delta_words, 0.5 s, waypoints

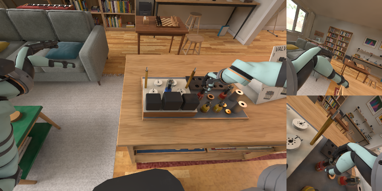R 326 409 388, 0 100 0, 11 0 99, 40, tips 13 13 104, 18 66 105, 4 66 105. L -228 188 297, 62 30 72, 68 25 -69, 81, tips 13 10 103, 18 -89 104, 3 -89 105. Base. Camera 513, 2 78 62, 100 -3 0

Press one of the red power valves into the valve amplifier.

R right 1 down 14 near 1 close 15t500507500i500491500m500490500 L right 0 tipaway 0 B500500500
